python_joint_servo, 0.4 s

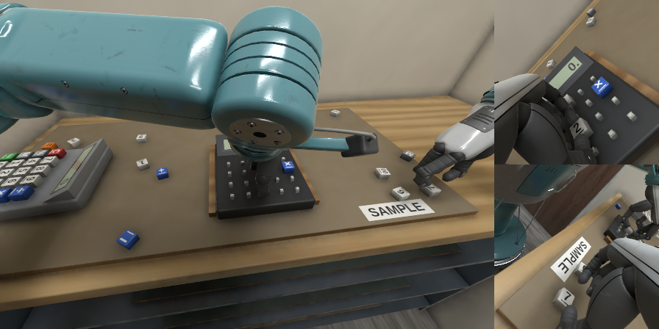R joints 129 67 -94 89 134 -96 -77, 507 -332 893, 0 0 -100, -27 96 0, 21, tips 17 22 107, 17 72 108, 6 44 74. L joints 134 10 -87 111 77 -98 104, 504 -22 902, 0 0 -100, -100 -7 0, 8, tips 18 -30 107, 18 -62 109, 7 -45 63. Torso joints 87. Base. Head 0 40. Camera 263 0 1143, 76 0 -64, 0 -100 0
right.servo_j([2.251, 1.164, -1.634, 1.547, 2.336, -1.676, -1.339])
right.gripper.move(0.021)
right.move_thumb(0.017, 0.022, 0.107)
right.move_index(0.017, 0.072, 0.108)
right.move_middle(0.006, 0.044, 0.074)
left.servo_j([2.330, 0.172, -1.525, 1.943, 1.343, -1.705, 1.811])
left.gripper.move(0.008)
left.move_thumb(0.018, -0.030, 0.107)
left.move_index(0.018, -0.062, 0.109)
left.move_middle(0.007, -0.045, 0.063)
torso.move(0.087)
base.move(0.000, 0.000, 0.000)
head.move(0.000, 0.700)

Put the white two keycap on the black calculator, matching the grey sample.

right.move_index(0.016, 0.073, 0.108)
left.servo_j([2.334, 0.172, -1.518, 1.938, 1.352, -1.708, 1.805])
left.gripper.move(0.015)
left.move_thumb(0.018, -0.026, 0.107)
left.move_index(0.017, -0.067, 0.108)
head.move(-0.001, 0.701)
